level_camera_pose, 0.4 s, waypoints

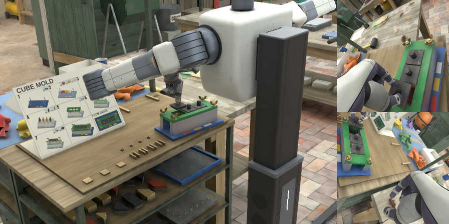R 286 659 1898, 0 100 0, -99 0 11, 11, tips 15 29 125, 15 66 126, 7 44 74, -10 40 66, -21 39 60. L 13 706 1679, 0 100 -1, -16 -1 -99, 6, tips 16 -31 124, 17 -59 126, 7 -45 63, -10 -43 56, -22 -42 51. Base. Camera 861, -2 41 91, 100 4 0
R571665725500600500401500511011t500500500i500500500m500500500r500500500l500500500 L503677670500600499484499401006t500500500i500500500m500500500r500500500l500500500 B500500500

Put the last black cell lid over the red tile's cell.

R571665724t500499500m500500499 L504681670500600499484499401000t501489497i501510497
